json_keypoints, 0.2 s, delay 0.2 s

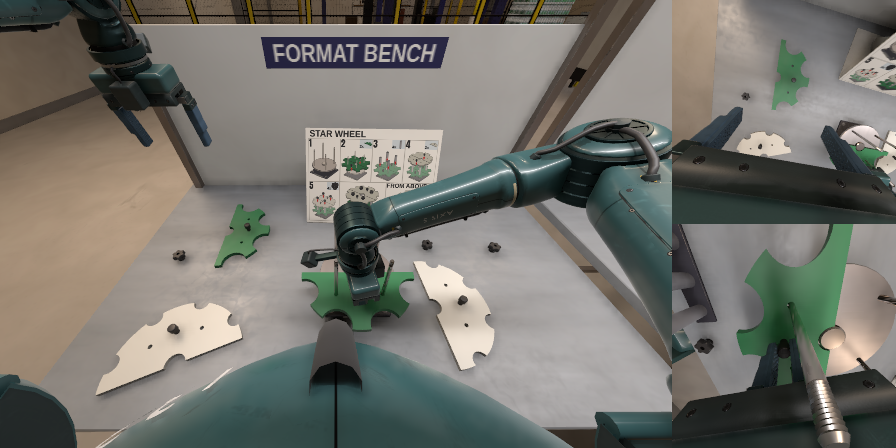R 343 -52 100, 2 -11 -99, 98 17 0, 17. L 546 319 349, 14 -1 -99, 0 -100 1, 110. Base. Head 0 45. Camera 111 0 544, 71 0 -71, 0 -100 0
{"right": {"points": [341.0, -38.7, 219.1, 324.8, -54.9, 99.9, 361.2, -48.5, 99.8]}, "left": {"points": [528.1, 319.7, 467.7, 545.4, 254.1, 349.3, 545.6, 384.1, 348.7]}, "base": [0.0, 0.0, 0.000], "head": [0.000, 0.785]}

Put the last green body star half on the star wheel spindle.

{"right": {"points": [341.0, -38.7, 219.1, 318.2, -56.1, 99.9, 367.8, -47.3, 99.8]}, "left": {"points": [528.1, 319.6, 467.8, 545.4, 254.0, 349.4, 545.6, 384.0, 348.8]}, "head": [-0.001, 0.782]}
